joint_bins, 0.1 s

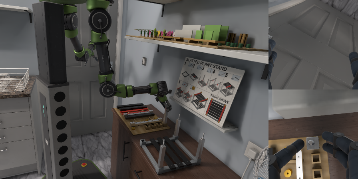R joints 33 2 95 47 -82 64, 548 -410 958, 50 -17 -85, -33 -95 0, 32, tips 0 -25 145, 12 24 147, -12 24 147. L joints 41 36 76 -30 -114 -46, 532 686 1111, 33 34 -88, -94 6 -33, 126, tips 0 75 145, 12 -74 147, -12 -74 147. Torso joints 771. Base. Camera -440 -1066 1471, 66 68 -32, 73 -67 8

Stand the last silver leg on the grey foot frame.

128 128 128 128 128 128 49 128 130 128 128 126 128 128 126 128 128 128 128 128 128 128 255 128 128 128 128 128 128 128 128 128 128 128 128 128
